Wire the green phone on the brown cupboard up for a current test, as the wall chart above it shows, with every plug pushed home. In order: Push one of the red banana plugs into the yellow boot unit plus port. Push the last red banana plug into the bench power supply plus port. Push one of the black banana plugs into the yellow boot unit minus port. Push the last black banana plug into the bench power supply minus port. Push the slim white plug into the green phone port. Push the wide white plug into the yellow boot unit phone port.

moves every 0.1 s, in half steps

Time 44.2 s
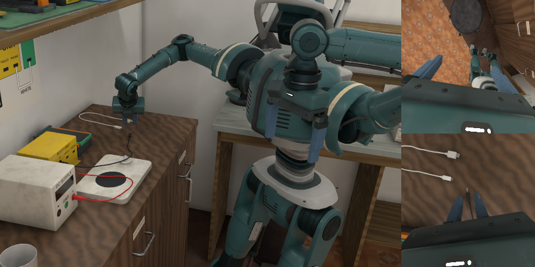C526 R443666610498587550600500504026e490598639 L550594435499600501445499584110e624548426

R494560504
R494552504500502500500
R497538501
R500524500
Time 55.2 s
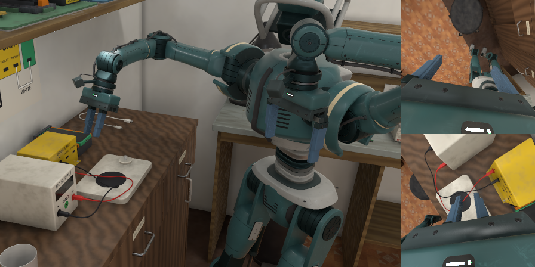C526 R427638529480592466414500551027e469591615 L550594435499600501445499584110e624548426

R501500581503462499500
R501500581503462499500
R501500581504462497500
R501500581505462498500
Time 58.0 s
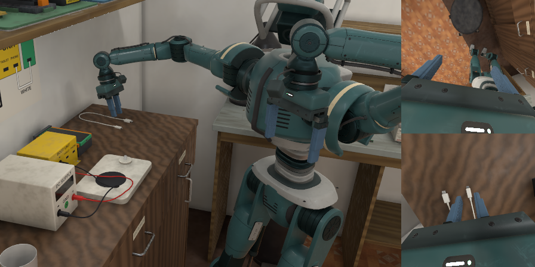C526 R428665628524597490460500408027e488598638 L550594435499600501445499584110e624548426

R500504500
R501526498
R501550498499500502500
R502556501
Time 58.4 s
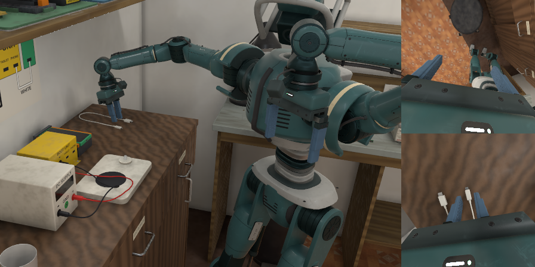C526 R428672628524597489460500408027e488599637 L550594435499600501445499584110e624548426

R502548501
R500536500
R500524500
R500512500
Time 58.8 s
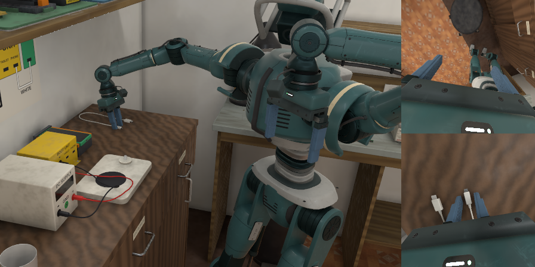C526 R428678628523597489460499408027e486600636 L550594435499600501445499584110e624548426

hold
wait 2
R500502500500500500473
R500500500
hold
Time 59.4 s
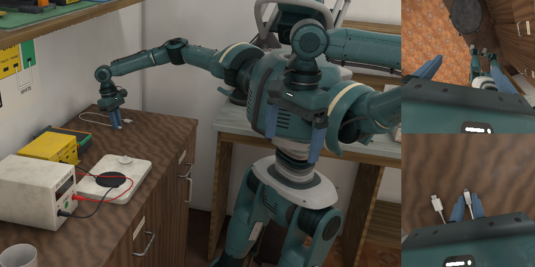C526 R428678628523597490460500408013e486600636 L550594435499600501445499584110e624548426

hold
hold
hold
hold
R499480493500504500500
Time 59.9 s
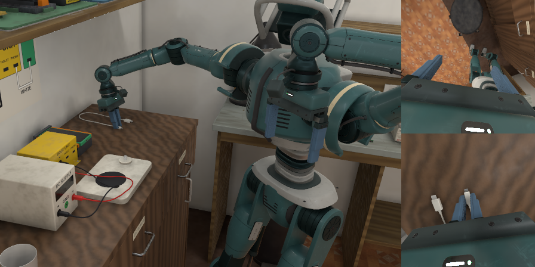C526 R428678628523597489460500408011e486600636 L550594435499600501445499584110e624548426

R497462483500512500500
R496462473500532500500
R496472469500550500500
R493478465500560500500
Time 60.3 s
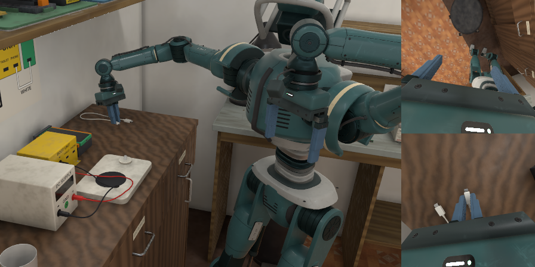C526 R427670622519597484436500423011e489599638 L550594435499600501445499584110e624548426

R492482462498562499500
R491482460498564499500
R493484461500564500500
R493486461500564500500
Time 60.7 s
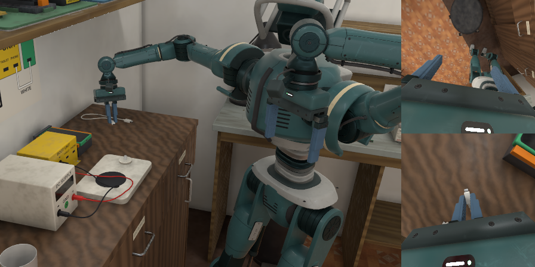C526 R425667613510597476408500461011e492598640 L550594435499600501445499584110e624548426

R491488460500564500500
R491490461500564500500
R491488461498564499500
R492488462498564499500
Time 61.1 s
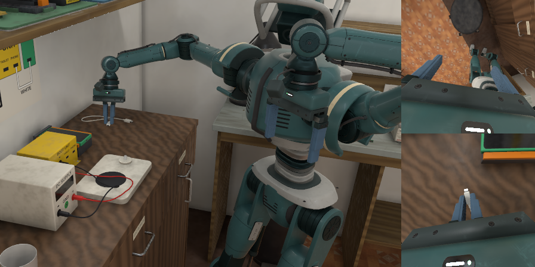C526 R423664605498597474400500508011e495597642 L550594435499600501445499584110e624548426

R492488462500562500500
R492490462500562500500
R491490464500564500500
R491488464498566499500
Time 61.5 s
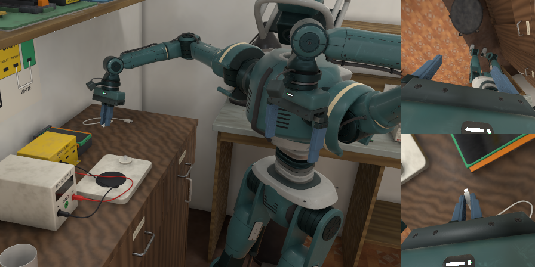C526 R422662597486597478415500552011e496597643 L550594435499600501445499584110e624548426

R493488465498564499500
R494488463500564500500
R493490465501564498500
R493490465501564498500
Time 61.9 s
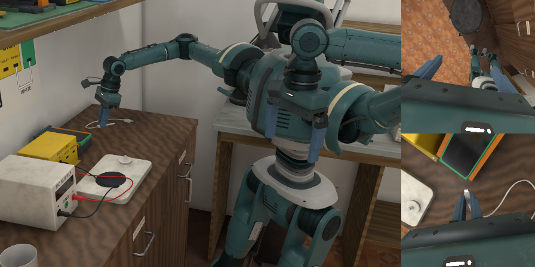C526 R420659589478597487449500586011e493597641 L550594435499600500445499584110e624548426

R493490465500562500500
R493488465500564500500
R495488466500564500500
R495488466500564500500
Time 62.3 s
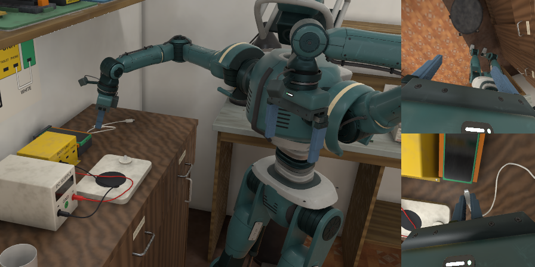C526 R419657582475597499493500600011e487598637 L550594435499600500445499584110e624548426

R495488466500560500500e464498470 Le500500500
R496488464500546500500
R495488466500530500500
R499496479498516499500
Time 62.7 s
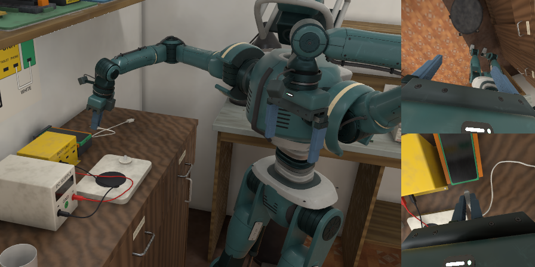C526 R418655575475597506524500597011e480598630 L550594435499600501445499584110e624548426

hold
R500500500500500500500
hold
R500504500
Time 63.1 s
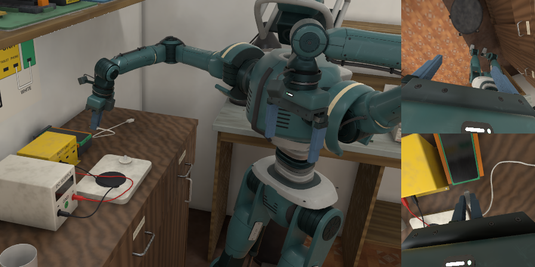C526 R418654574475597506524500597011e479598629 L550594435499600501445499584110e624548426

R500518500
R497534501
R496548500499498502500
R495554502
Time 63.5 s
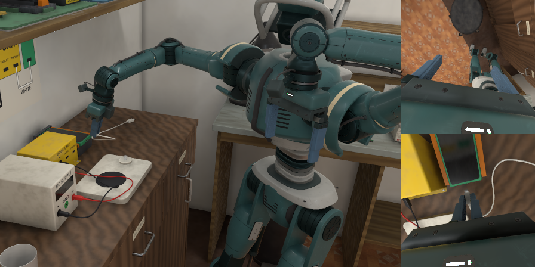C526 R417663574475597506524500597011e479599629 L550594435499600501445499584110e624548426

R495544502
R492528503
R495514502
hold
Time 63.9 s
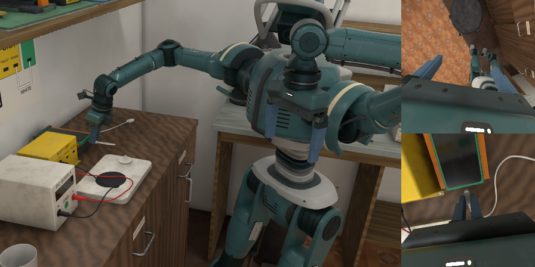C526 R416668575475597506524500597011e478601628 L550594435499600501445499584110e624548426

hold
hold
R498498499
R496496500
R490498502
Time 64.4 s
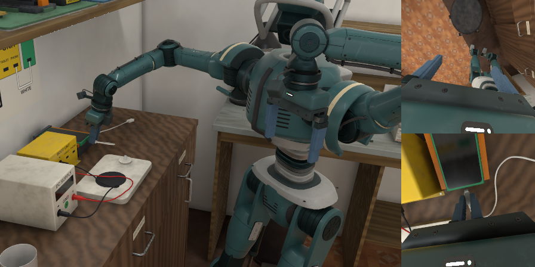C526 R416668575475597506524500597011e478601628 L550594435499600501445499584110e624548426

R489500503
R489500503
R487500504501500503500
R484500505
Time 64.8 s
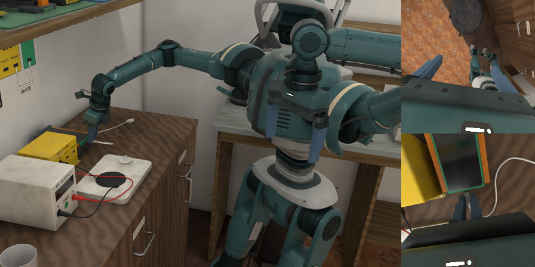C526 R414668575475597506523500597011e477601627 L550594435499600501445499584110e624548426

R482500504
hold
hold
R495500502501500503514
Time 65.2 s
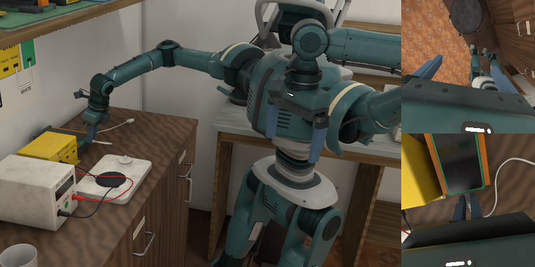C526 R413668575475597506523500597011e477601627 L550594435499600501445499584110e624548426

R500498500501500503511
hold
R503500499499500502500
hold
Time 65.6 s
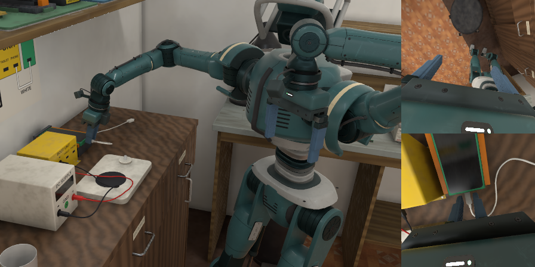C526 R413667575474596506524501597022e477601627 L550594435499600501445499584110e624548426

hold
hold
hold
R508478506500504500510
R515458514500510500500
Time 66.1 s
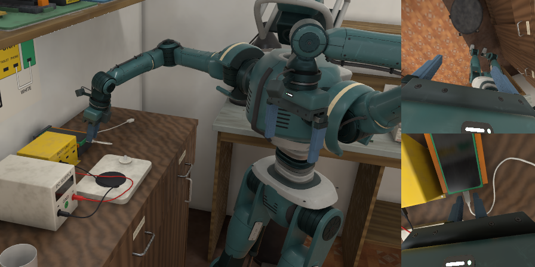C526 R414664576474596506526501597028e478600628 L550594435499600501445499584110e624548426

R516458526500522500500
R516472535500532500500
R517486542501536498500
R517492547501536498500
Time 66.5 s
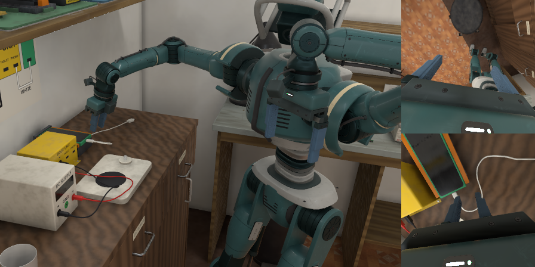C526 R418659584477596512547500588032e482599632 L550594435499600501445499584110e624548426

R517494547500536500500
R516498548500536500500
R514500548500536500500
R514502548500538500500
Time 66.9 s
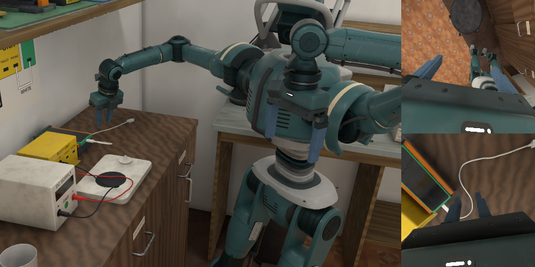C526 R421658595481596518570501572032e486598636 L550594435499600501445499584110e624548426

R516502548501538498500
R516502548501536498500
R516502548500536500500
R515502546500536500500
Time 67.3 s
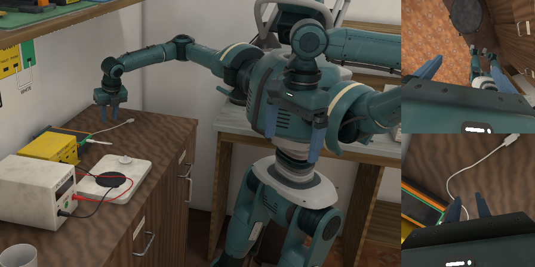C526 R425659605487597523587500550032e490598639 L550594435499600501445499584110e624548426

R514502548500536500500
R514502548500536500500
R516502548500538500500
R517502547500538500500
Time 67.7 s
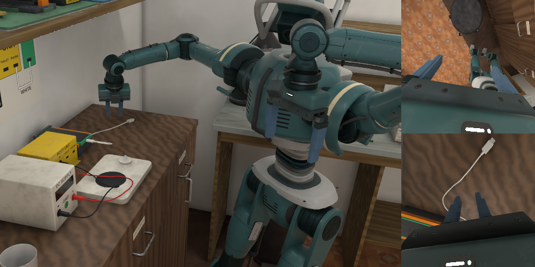C526 R428659616494597525597500524032e494597642 L550594435499600501445499584110e624548426

R517502547501536498500
R515502546501536498500
R515502546500536500500e516506508 Le500500500
R515502546500536500500
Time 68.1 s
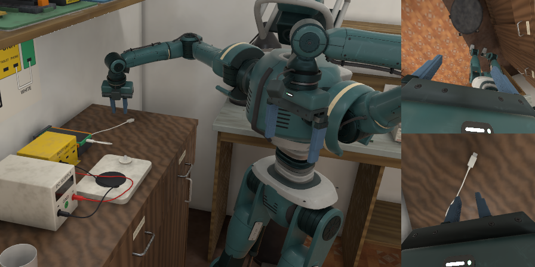C526 R431660626501597526600500496032e498597644 L550594435499600501445499584110e624548426

R515502546500536500500
R517502547500536500500
R515502546502536501500
R516504544502536501500
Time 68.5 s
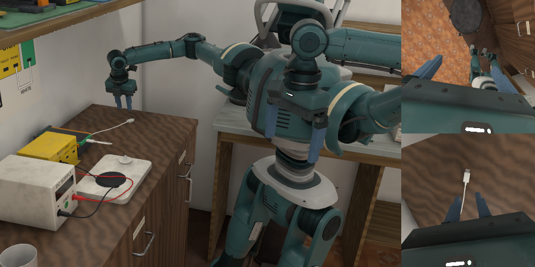C526 R434660636508597525595500469032e501597645 L550594435499600501445499584110e624548426

R516508544500536500500
R514510543500534500500
R513516540500526500500
R511520535500518500500
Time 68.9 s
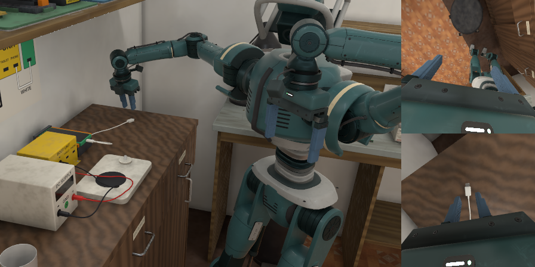C526 R438663645513597522586500449032e503597646 L550594435499600501445499584110e624548426

R505512521
hold
R500500500
hold
R500504500500502500500
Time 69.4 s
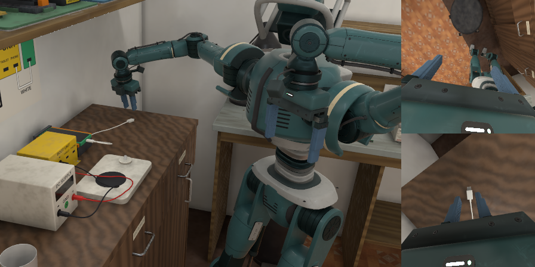C526 R438664646514597522585500447032e503596647 L550594435499600501445499584110e624548426

R499526497500508500500
R498550495500514500500
R498556495500514500500
R499550497500512500500
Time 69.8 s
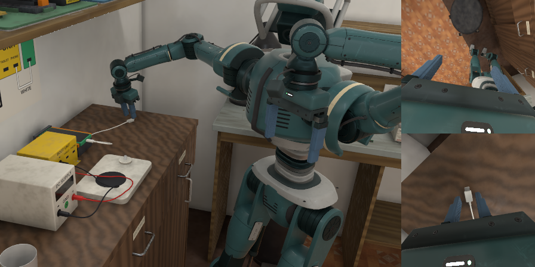C526 R438674645516597521579500439032e500597645 L550594435499600501445499584110e624548426

R501538498
R501524498
R500512500
hold
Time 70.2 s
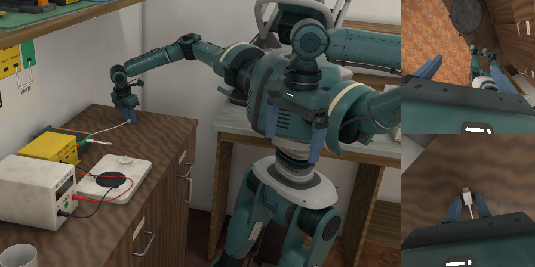C526 R438678645516597520578500438032e498597644 L550594435499600501445499584110e624548426

hold
hold
R500504500500500500468
R500502500
hold
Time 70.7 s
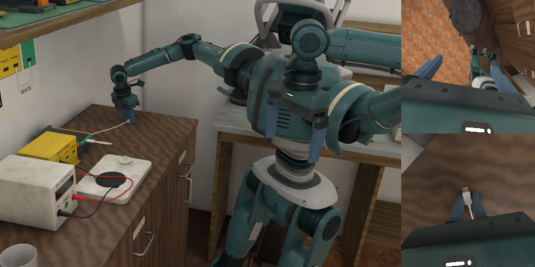C526 R438678645516597520578500438017e498597644 L550594435499600501445499584110e624548426

R499502502
hold
hold
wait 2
R502478492500496500500
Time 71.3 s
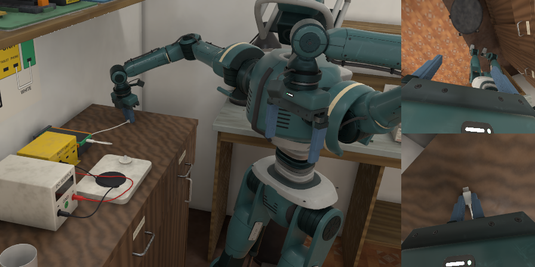C526 R438678645516597520579500438016e498597644 L550594435499600501445499584110e624548426

R505454478500488500500
R510448463500476500500
R512456450500466500500
R513466444500462500500e515502510
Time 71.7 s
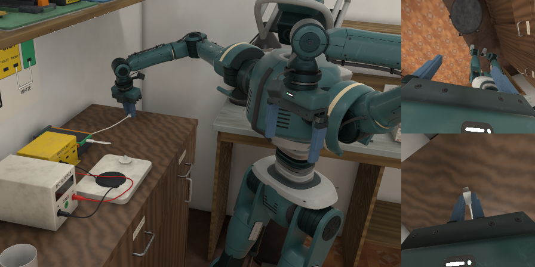C526 R440668636511597523589501455016e503596646 L550594435499600500445499584110e624548426

R515472440499462497500e511506505
R516474438499462497500
R514476438500462500500
R514476438500462500500
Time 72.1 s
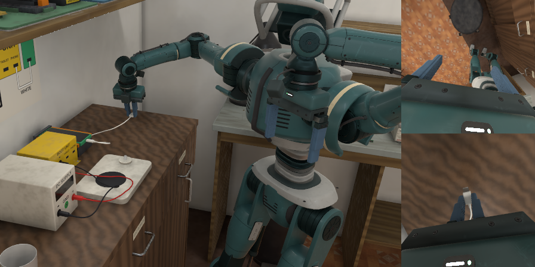C526 R443662623504596526598500482016e505597647 L550594435499600501445499584110e624548426

R514476438498462499500
R514478438498462499500
R512478437500462500500
R509478435501462498500
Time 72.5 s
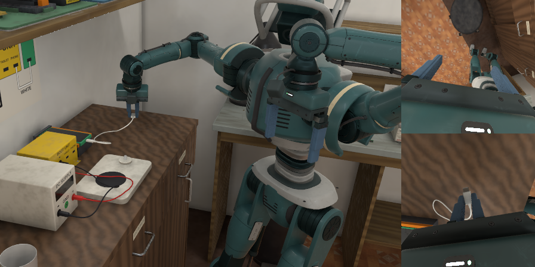C526 R446657609497596526599500511016e503596646 L550594435499600500445499584110e624548426

R501480433498462499500
R492486433498462499500
R485488432500462500500
R477492434500462500500
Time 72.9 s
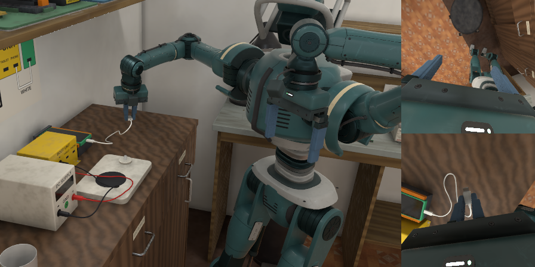C526 R444654595490597524592500539016e496597643 L550594435499600500445499584110e624548426

R469494437500462500500
R463498441500462500500
R458500442498462499500
R457502444498462499500
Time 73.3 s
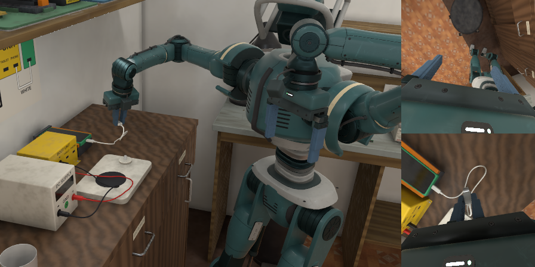C526 R437653583485597521579499561016e486598635 L550594435499600500445499584110e624548426

R457502444499462502500
R455502443499462502500
R454502445499462502500e463498463
R454504445499462502500e465496462
